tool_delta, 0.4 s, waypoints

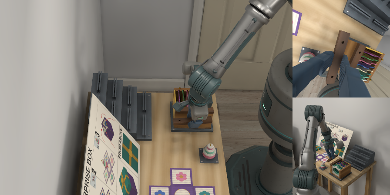R 182 1202 1072, -4 95 30, -9 -30 95, 20. Camera 2122, 2 72 69, 100 -2 0

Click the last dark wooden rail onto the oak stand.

R489577491498499504480
